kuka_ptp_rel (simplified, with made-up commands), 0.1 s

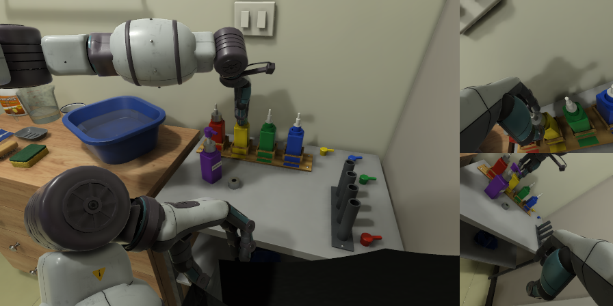R joints 16 -4 -52 138 -67 -115 19, 377 -18 911, 0 -39 -92, 95 -29 12, 50, tips 22 23 154, 30 93 155, 6 93 154. L joints 97 38 -83 93 42 -79 80, 848 156 937, 0 -1 -100, -94 -35 0, 31, tips 21 -31 153, 30 -84 155, 5 -81 154. Torso joints 480. Base. Camera 163 -145 1306, 74 37 -57, 44 -90 -2

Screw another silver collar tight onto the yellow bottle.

R: GRIP(49.9)
L: GRIP(31.1)
L: SET_middle({middle_x 0.0, middle_y -2.1, middle_z 0.5})
